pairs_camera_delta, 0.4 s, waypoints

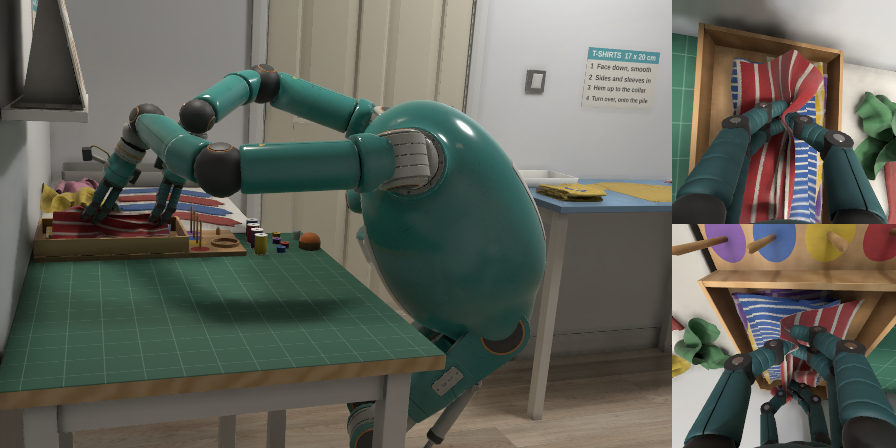R -388 -20 1547, -42 87 25, 31 39 -86, 0, tips 0 3 142, 12 15 145, -12 14 146. L -513 -20 1494, -56 81 19, -30 -41 86, 0, tips 0 8 146, 12 -4 148, -12 -5 147. Base. Camera 412, 6 -97 -22

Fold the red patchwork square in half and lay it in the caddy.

R: position x=-9 y=+6 z=+26 rotation rx=+0.0 ry=+0.0 rz=-0.1 grip=+1 thumb thumb_x=+0 thumb_y=+18 thumb_z=-11 index index_x=+0 index_y=-12 index_z=-5 middle middle_x=+0 middle_y=-18 middle_z=-8 | L: position x=-9 y=+6 z=+26 rotation rx=+1.1 ry=+0.5 rz=-0.4 thumb thumb_x=+0 thumb_y=-26 thumb_z=-16 index index_x=+0 index_y=+23 index_z=-13 middle middle_x=+0 middle_y=+20 middle_z=-11 | base forward=+0 left=+0 turn_left=+0.0
